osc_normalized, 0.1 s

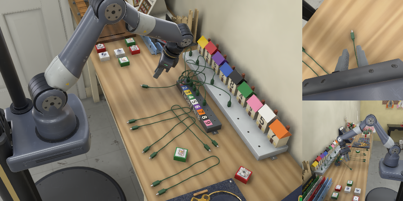R 502 114 944, -36 23 -91, 50 86 2, 22. Base. Camera 117 -913 1848, 24 68 -70, 94 -33 0

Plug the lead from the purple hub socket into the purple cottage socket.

[-0.004, 0.004, -0.028, 0.007, 0.019, -0.003, 0.60, 0.000, 0.000, 0.000]
